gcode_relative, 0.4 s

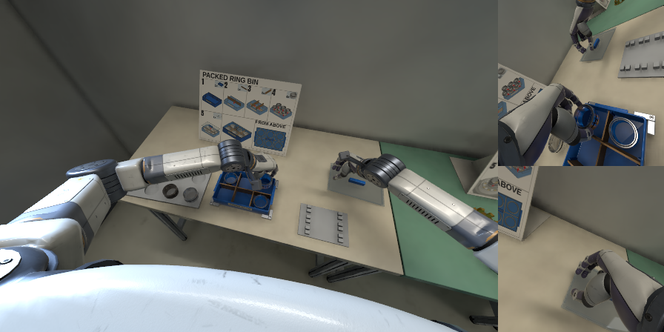R 572 -255 68, 4 25 -97, 98 -18 0, 29, tips 15 25 125, 23 69 126, 6 69 125, -10 40 66, -21 39 59. L 492 10 82, 4 -5 -100, -63 77 -6, 32, tips 15 -14 124, 14 -78 125, 6 -45 63, -10 -43 55, -22 -42 51. Base. Head 9 54. Camera 122 12 672, 58 9 -81, 16 -99 0

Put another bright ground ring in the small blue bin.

T1 G91 G1 X0.0 Y0.0 Z0.0 A0.0 B0.0 C0.0 S29.6
T2 G91 G1 X-0.9 Y-1.3 Z-9.5 A0.5 B0.1 C0.0 S16.9
